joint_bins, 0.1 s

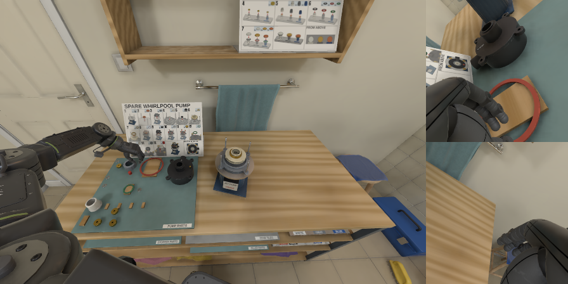R joints 26 108 -4 119 99 -68 29, 419 -383 383, 0 0 -100, 100 0 0, 81, tips 13 -10 103, 18 89 104, 3 90 105, -11 90 102, -24 88 86. L joints 69 76 -92 60 134 -65 -92, 451 527 73, -3 4 -100, -49 87 5, 14, tips 12 -26 104, 20 -53 106, 5 -52 105, -8 -34 55, -17 -33 50. Torso joints 716. Base. Head 18 42. Camera 132 26 613, 71 23 -67, 31 -95 0

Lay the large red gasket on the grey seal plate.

127 128 129 128 128 128 128 255 128 128 128 128 128 128 128 128 128 128 128 128 128 128 128 124 123 127 121 132 128 120 44 128 128 128 128 128 128 128 128 128 128 128 128 128 128 128 128 128 128 128 128 128
